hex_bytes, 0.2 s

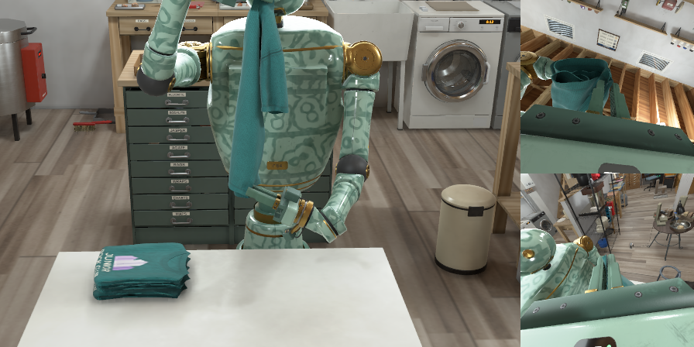R 17 287 1760, 86 34 39, 41 1 -91, 4. L -16 749 1689, -92 -37 13, -15 1 -99, 12. Base. Camera 1803, 0 38 92, 100 -1 0

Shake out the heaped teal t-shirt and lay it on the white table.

800800800800800800F807FD7F480B800800800EAE800800800
